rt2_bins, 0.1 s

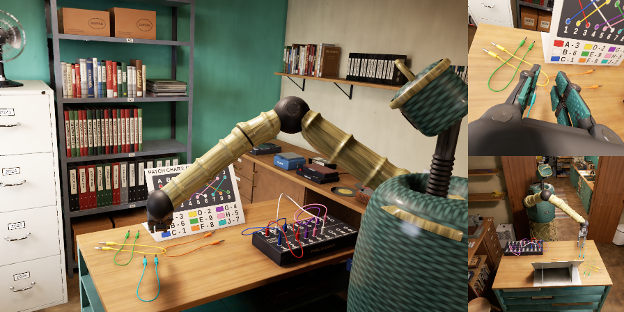R 870 135 970, 62 -44 -65, -56 -83 1, 31. Camera -149 907 1575, 64 -72 -26, -74 -67 5

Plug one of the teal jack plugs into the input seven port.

0 128 129 112 128 128 128 185
